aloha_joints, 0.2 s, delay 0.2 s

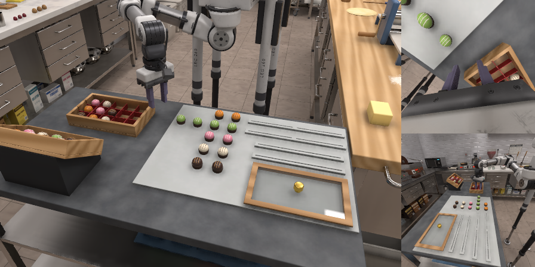R joints 76 108 -81 121 -71 89 -20, 627 -86 86, -1 -1 -100, 91 -40 0, 41. Torso joints 614. Base. Camera 1403 371 603, -75 -30 -59, -37 93 0
[1.323, 1.883, -1.418, 2.119, -1.231, 1.549, -0.341, 0.37, 0.614, 0.000, 0.000, 0.000]

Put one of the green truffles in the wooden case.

[1.203, 1.838, -1.414, 2.205, -1.260, 1.551, -0.587, 0.37, 0.614, 0.000, 0.000, 0.000]
